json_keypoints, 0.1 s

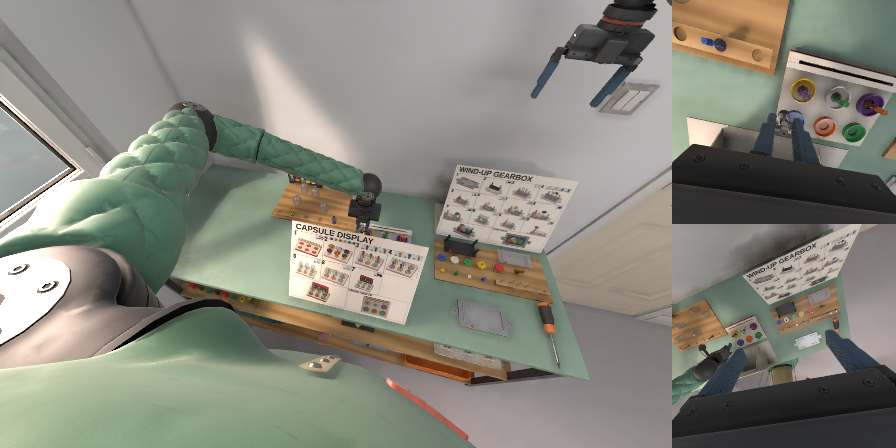R 851 -254 594, 0 0 -100, 0 -100 0, 110. L 674 137 119, 0 0 -100, 16 -99 0, 22. Base. Head 22 52. Camera 137 28 837, 56 23 -79, 37 -93 0
{"right": {"points": [851.3, -253.6, 713.6, 851.1, -188.7, 593.6, 851.0, -318.7, 593.7]}, "left": {"points": [674.0, 137.4, 238.6, 677.3, 116.4, 118.7, 670.8, 158.2, 118.6]}, "base": [0.0, 0.0, 0.000], "head": [0.384, 0.906]}

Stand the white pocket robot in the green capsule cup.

{"right": {"points": [851.1, -254.2, 713.6, 851.2, -189.3, 593.5, 851.1, -319.3, 593.6]}, "left": {"points": [670.9, 80.6, 231.2, 673.7, 64.0, 111.3, 668.7, 96.0, 111.2]}}
